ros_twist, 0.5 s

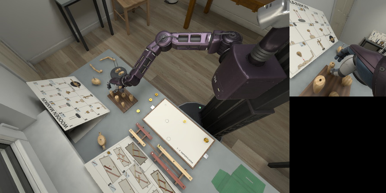R 690 -107 808, 38 18 -91, 76 -62 20, 30, tips 13 18 104, 20 61 106, 5 61 105, -8 34 56, -18 33 50. Base. Camera 480 363 1606, 0 -46 -89, -100 3 -2

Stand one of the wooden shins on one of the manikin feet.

twist: {linear: {x: 0.013, y: 0.002, z: -0.059}, angular: {x: 0.00, y: 0.00, z: 0.00}}
gripper: {position: 0.030}
thumb: {thumb_x: 0.000, thumb_y: 0.000, thumb_z: 0.000}
index: {index_x: 0.000, index_y: 0.000, index_z: 0.000}
middle: {middle_x: 0.000, middle_y: 0.000, middle_z: 0.000}
ring: {ring_x: 0.000, ring_y: 0.000, ring_z: 0.000}
little: {little_x: 0.000, little_y: 0.000, little_z: 0.000}
cmd_vel: {linear: {x: 0.000, y: 0.000}, angular: {z: 0.000}}
